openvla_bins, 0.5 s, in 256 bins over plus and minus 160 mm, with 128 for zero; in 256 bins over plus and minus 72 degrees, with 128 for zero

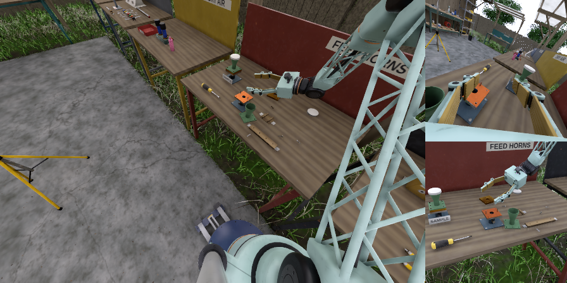R 264 -375 901, -77 -30 57, 49 -84 22, 103. Camera 710, 0 -55 -84

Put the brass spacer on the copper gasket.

166 119 138 124 159 170 149
